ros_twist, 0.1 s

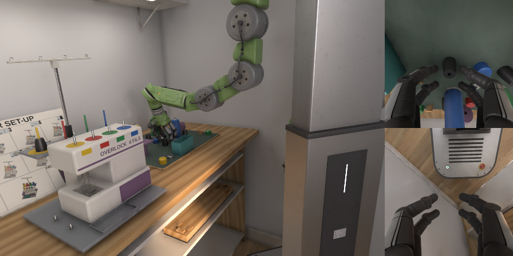R 229 -118 649, 0 0 -100, 0 100 0, 40, tips 18 -28 146, 18 28 147, -18 28 147, -18 -28 147. L 468 466 841, 21 -21 -96, 72 70 0, 40, tips 18 28 147, 18 -28 147, -18 -28 147, -18 28 146. Base. Camera -758 586 1236, 94 -20 -27, -22 -97 -7

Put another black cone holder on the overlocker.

right_twist: {linear: {x: 0.000, y: 0.000, z: 0.000}, angular: {x: 0.00, y: 0.00, z: 0.00}}
right_gripper: {position: 0.040}
right_thumb: {thumb_x: 0.000, thumb_y: 0.000, thumb_z: 0.000}
right_index: {index_x: 0.000, index_y: 0.000, index_z: 0.000}
right_middle: {middle_x: 0.000, middle_y: 0.000, middle_z: 0.000}
right_ring: {ring_x: 0.000, ring_y: 0.000, ring_z: 0.000}
left_twist: {linear: {x: 0.000, y: 0.000, z: 0.000}, angular: {x: 0.00, y: 0.00, z: 0.00}}
left_gripper: {position: 0.039}
left_thumb: {thumb_x: 0.000, thumb_y: -0.020, thumb_z: -0.005}
left_index: {index_x: 0.000, index_y: 0.018, index_z: 0.002}
left_middle: {middle_x: 0.000, middle_y: 0.012, middle_z: -0.001}
left_ring: {ring_x: 0.000, ring_y: -0.011, ring_z: 0.000}
cmd_vel: {linear: {x: 0.000, y: 0.000}, angular: {z: 0.00}}
